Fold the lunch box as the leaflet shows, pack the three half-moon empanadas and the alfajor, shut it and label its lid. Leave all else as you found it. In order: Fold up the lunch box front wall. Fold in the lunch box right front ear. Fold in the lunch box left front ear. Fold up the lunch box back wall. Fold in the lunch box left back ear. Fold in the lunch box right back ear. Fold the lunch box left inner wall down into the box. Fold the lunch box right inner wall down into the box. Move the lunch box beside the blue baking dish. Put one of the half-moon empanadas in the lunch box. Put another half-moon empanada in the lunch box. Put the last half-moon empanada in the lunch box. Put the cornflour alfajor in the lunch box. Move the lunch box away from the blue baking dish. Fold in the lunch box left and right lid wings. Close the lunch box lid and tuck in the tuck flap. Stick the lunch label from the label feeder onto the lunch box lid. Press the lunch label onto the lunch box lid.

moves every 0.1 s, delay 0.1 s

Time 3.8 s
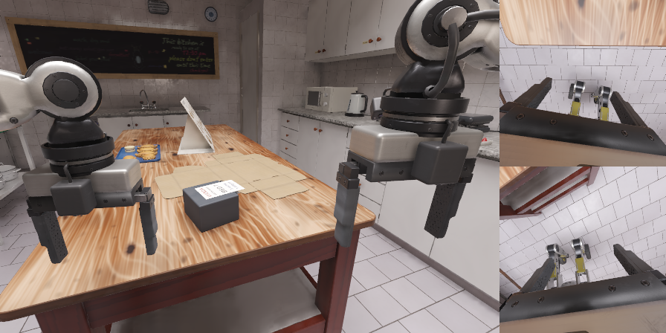C520 R540546313500600500599500513110e602503279 L448558320500600500599500514110e393516275 E492519

hold
R500498500 L500498500
R500494500e500494500 L500494500e500494500
R500488500e500487500 L500488500e500487500
R500482500e500481500 L500482500e500481500
R500478500e500479500 L500478500e500479500
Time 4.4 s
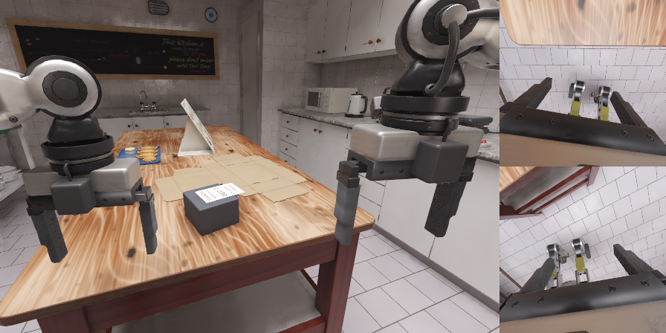C520 R540545313500600500599500513110e602504279 L448558320500600500599500514110e393517275 E492519

R500473500e499477500 L500473500e501477500
R500474500e499477500 L500474500e501477500
R500477500e500478500 L500477500e500478500
R500480500e500479500 L500480500e500479500
R500480500e500479500 L500480500e500479500
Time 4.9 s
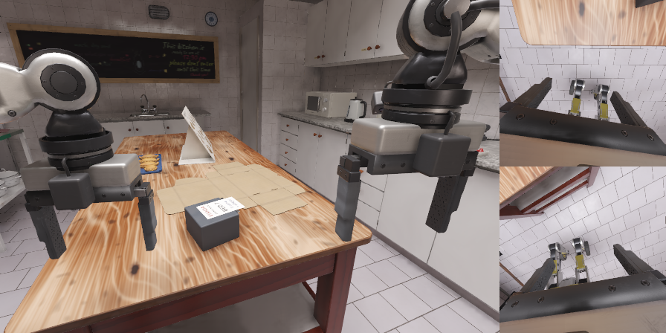C520 R540544313500600500599500514110e602504279 L448557320500600500599500514110e393516275 E492519

R500479500e500479500 L500479500e500479500
R500478500e500479500 L500478500e500479500
R500480500e500480500 L500480500e500480500
R500481500e500480500 L500480500e500480500
R500481500e500480500 L500480500e500480500
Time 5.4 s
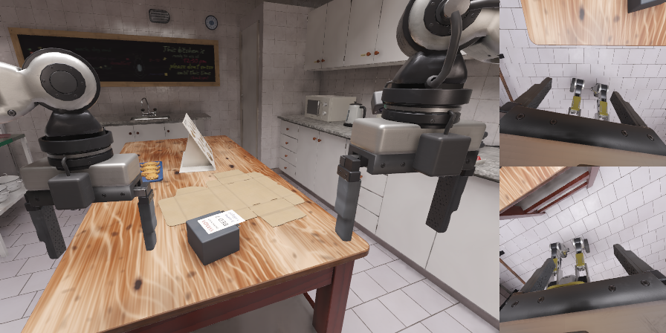C520 R540544313500600500599500513110e602503279 L447557320500600500599500514110e393516275 E492519

R500480500e500480500 L500481500e500480500
R500480500e500480500 L500481500e500480500
R500480500e500480500 L500480500e500480500
R500481500e500480500 L500480500e500480500
R500482500e500480500 L500482500e500480500
